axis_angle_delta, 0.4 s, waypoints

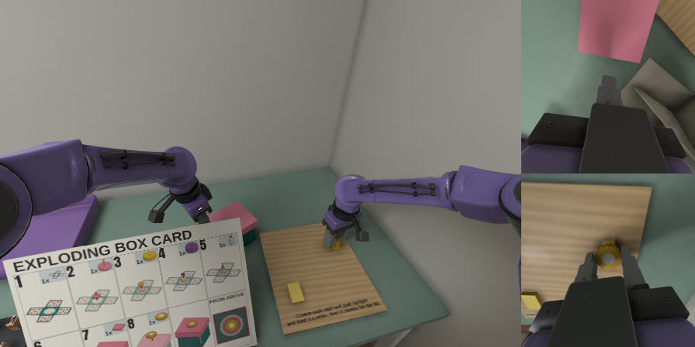R 559 -307 33, 3 1 -100, 26 -96 0, 39. L 590 75 138, 9 -16 -98, -86 -51 0, 0. Base. Camera 136 -13 639, 79 -12 -60, -15 -99 0

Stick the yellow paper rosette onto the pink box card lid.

right position: 0.0 0.0 2.0; rotation: 0.04 0.04 1.00 0.3; gripper: 3.0
left position: 0.0 0.0 0.0
base: 0.0 0.0 0.0
